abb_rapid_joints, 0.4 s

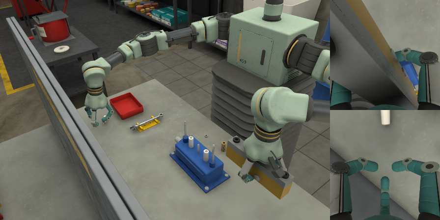R joints 86 26 -88 44 -124 94 57, 697 -293 71, 15 -2 -99, -39 92 -8, 30, tips 0 -23 133, 20 12 133, -20 11 132. L joints 105 62 -96 107 -120 114 8, 465 352 185, 4 0 -100, 100 0 4, 27, tips 0 21 133, 19 -11 133, -19 -11 133. Torso joints 325. Base. Camera 893 621 777, -40 -69 -60, -83 55 -7
T_ROB_R: MoveAbsJ [85.7,25.8,-88.4,43.8,-124.4,94.1,56.7], vmax, fine, tool0;
T_ROB_R: g_MoveTo 29.8;
T_ROB_R: Set_thumb [0.0,-23.1,132.7];
T_ROB_R: Set_index [19.8,11.6,132.5];
T_ROB_R: Set_middle [-19.6,11.4,132.5];
T_ROB_L: MoveAbsJ [105.2,62.0,-96.2,107.1,-120.4,113.9,7.6], vmax, fine, tool0;
T_ROB_L: g_MoveTo 27.2;
T_ROB_L: Set_thumb [0.0,21.4,132.9];
T_ROB_L: Set_index [18.5,-10.9,132.6];
T_ROB_L: Set_middle [-18.8,-11.0,133.1];
Set_torso [324.7];
Set_base [0.0,0.0,0.0];

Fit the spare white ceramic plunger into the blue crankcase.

T_ROB_R: MoveAbsJ [86.4,29.5,-90.0,44.6,-122.7,98.6,52.1], vmax, fine, tool0;
T_ROB_R: g_MoveTo 29.9;
T_ROB_R: Set_thumb [0.0,-22.9,132.4];
T_ROB_R: Set_index [19.8,11.7,132.4];
T_ROB_R: Set_middle [-19.7,11.6,132.4];
T_ROB_L: MoveAbsJ [106.0,62.0,-96.0,107.3,-120.3,114.7,7.4], vmax, fine, tool0;
T_ROB_L: g_MoveTo 12.1;
T_ROB_L: Set_thumb [0.0,15.4,128.3];
T_ROB_L: Set_index [15.7,-7.1,129.6];
T_ROB_L: Set_middle [-15.6,-6.7,129.3];
Set_base [0.1,0.0,0.0];
